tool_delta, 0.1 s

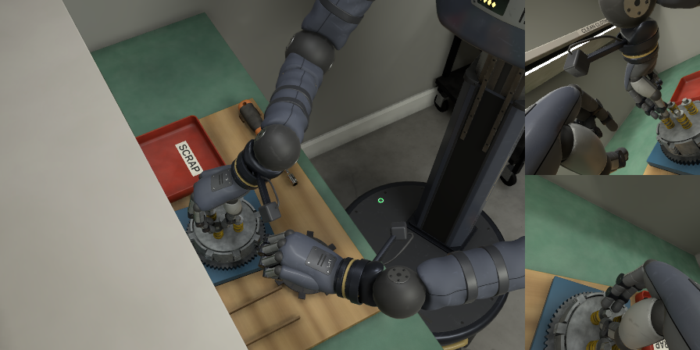R -81 1002 588, 0 100 0, -100 0 -7, 11, tips 14 34 124, 23 59 124, 6 62 125, -10 41 58, -22 41 53. L 14 936 485, -56 79 26, 71 62 -33, 13, tips 15 -27 124, 15 -66 125, 7 -43 74, -10 -40 66, -21 -39 60. Base. Camera 1117, 0 82 57, 100 0 0

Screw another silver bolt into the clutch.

R499501500500500441502t501499500i500502501m500500500r500500502l501500501 L501500501500500500501t500500500i500500500m500500500r500500500l500500500 B500500500
